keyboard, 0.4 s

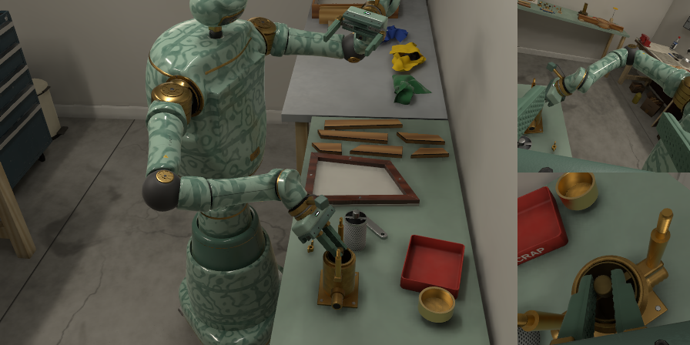R 130 967 996, 60 71 -36, -53 2 -85, 17. L 191 604 1381, -57 23 -79, -82 -14 56, 110. Base. Camera 1104, -4 59 81, 100 7 0

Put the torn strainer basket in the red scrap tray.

R> r58 w1 x17
